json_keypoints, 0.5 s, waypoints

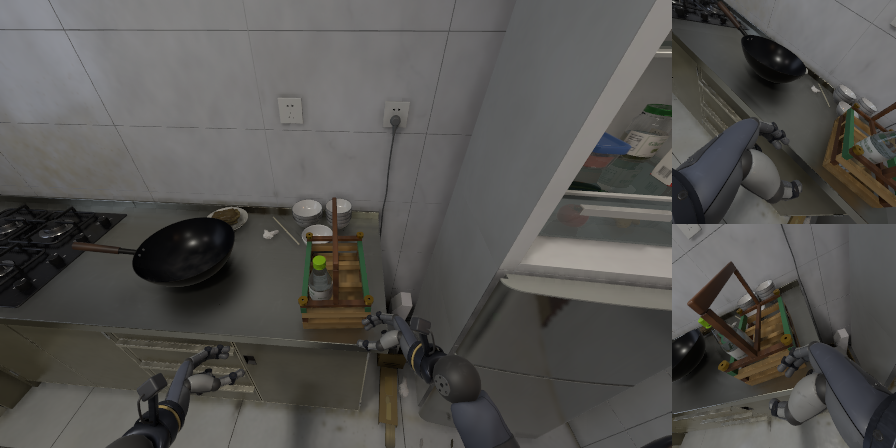R 426 -155 137, 37 77 -52, 82 -54 -21, 41, tips 15 19 124, 24 75 125, 6 75 125, -10 40 66, -22 39 59. L 426 152 133, 38 -77 -51, -81 -54 21, 57, tips 15 -11 125, 24 -82 126, 6 -83 126, -10 -40 66, -22 -39 59. Base. Head -13 39. Camera 134 -18 720, 76 -17 -63, -22 -98 0
{"right": {"points": [381.0, -246.7, 199.6, 401.1, -138.2, 143.5, 450.5, -170.9, 130.7], "thumb": [14.7, 19.3, 124.1], "index": [24.1, 74.9, 124.9], "middle": [6.4, 74.8, 125.2], "ring": [-9.7, 40.3, 65.9], "little": [-21.5, 39.2, 59.4]}, "left": {"points": [380.8, 244.6, 194.9, 395.3, 131.6, 141.3, 457.6, 173.0, 125.4], "thumb": [15.3, -10.8, 124.7], "index": [24.1, -81.9, 125.6], "middle": [6.5, -82.7, 125.6], "ring": [-9.9, -39.9, 66.4], "little": [-21.5, -39.3, 59.3]}, "base": [0.0, 0.0, 0.000], "head": [-0.218, 0.676]}

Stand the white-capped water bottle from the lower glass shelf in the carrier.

{"right": {"points": [381.4, -396.8, 313.7, 392.1, -282.9, 261.2, 456.5, -320.7, 247.4], "thumb": [14.7, 11.6, 124.1], "index": [24.1, 82.6, 124.9], "middle": [6.4, 82.4, 125.2], "ring": [-9.7, 40.3, 66.0], "little": [-21.3, 39.2, 59.1]}, "left": {"points": [381.0, 244.3, 195.3, 395.4, 131.2, 141.6, 457.9, 172.8, 125.7], "thumb": [15.3, -10.2, 124.6], "index": [24.0, -82.6, 125.7], "middle": [6.4, -82.8, 125.6], "ring": [-9.9, -39.8, 66.4], "little": [-21.3, -39.4, 59.2]}, "head": [-0.217, 0.675]}
